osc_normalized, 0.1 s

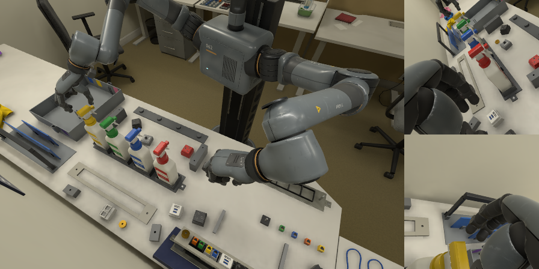R 667 -234 278, 0 -1 -100, 92 -39 0, 56, tips 16 10 123, 27 82 125, 6 83 124, -13 40 66. L 552 357 328, 2 -1 -100, -29 96 -2, 36, tips 17 -20 124, 26 -73 125, 6 -73 125, -13 -40 66. Base. Camera 755 463 794, -45 -41 -79, -67 74 0

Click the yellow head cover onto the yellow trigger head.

[0.000, 0.000, 0.000, -0.003, -0.004, -0.305, -0.17, 0.000, 0.000, 0.000, 0.000, 0.000, 0.000, 0.000, 0.000, 0.000, 0.000, 0.000, 0.000, 0.000, 0.000, 0.000, 0.000, 0.000, 0.000, 0.25, 0.000, 0.000, 0.000, 0.000, 0.000, 0.000, 0.000, 0.000, 0.000, 0.000, 0.000, 0.000, 0.000, 0.000, 0.000]
